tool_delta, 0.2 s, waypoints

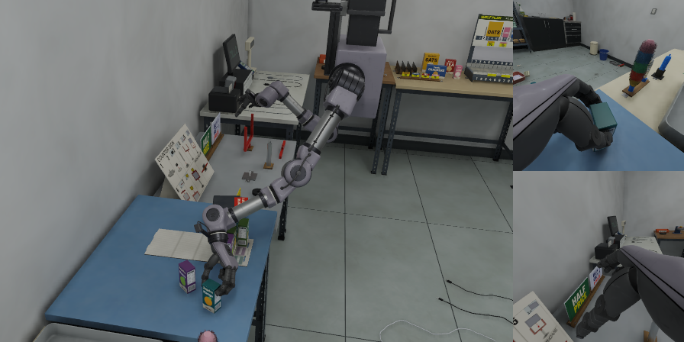R -64 765 2096, -67 71 21, 6 -23 97, 96, tips 15 -12 123, 26 105 124, 5 106 125, -16 106 122, -40 102 103. L -103 965 1057, -38 77 -52, -81 0 58, 45, tips 15 -15 124, 23 -76 125, 5 -76 125, -11 -40 66, -27 -38 59. Base. Camera 1865, 1 47 88, 100 -3 0

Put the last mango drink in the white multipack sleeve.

R501500499500499500500 L505500494500500501483t501487498i500505499m500504499r500500497l500500497 B500500500
